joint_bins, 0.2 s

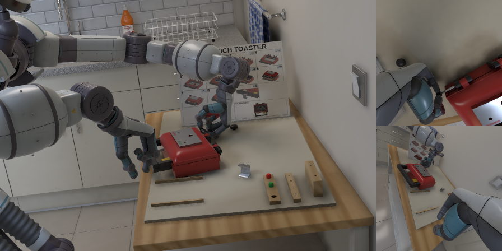R joints 87 92 -63 134 89 -51 0, 518 -330 179, 0 0 -100, 74 67 0, 7, tips 22 39 153, 24 78 155, 8 54 93. L joints 101 41 -84 79 101 -103 56, 661 210 57, -89 -23 -40, -37 -17 91, 1, tips 24 -42 133, 27 -70 135, 9 -56 78. Torso joints 435. Base. Camera 729 -1575 754, -5 93 -35, 99 2 -11

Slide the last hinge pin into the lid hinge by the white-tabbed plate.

128 128 128 128 128 128 128 15 128 128 128 128 128 128 128 128 128 128 127 128 127 128 128 128 1 128 128 128 128 128 128 128 128 128 128 128 128 128
